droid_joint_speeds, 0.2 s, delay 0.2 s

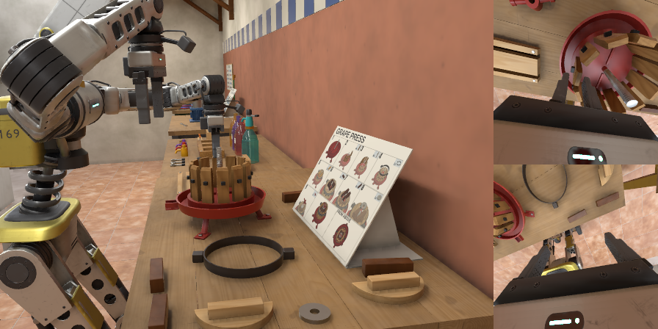R joints 127 69 -84 125 -54 114 -106, 276 -267 364, 0 0 -100, -17 -99 0, 104. L joints 85 42 -78 106 -91 100 -116, 427 164 195, 0 0 -100, 1 -100 0, 26. Torso joints 396. Base. Camera 349 -1135 445, 13 97 -22, 99 -14 -3

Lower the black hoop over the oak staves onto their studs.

[-0.15, -0.24, -0.32, -0.30, -0.35, -0.27, 1.15, 0.16, 0.33, 0.72, 0.02, 0.28, 0.36, 0.18, -0.37, 0.76, -0.007, 0.000, 0.000, 0.00]
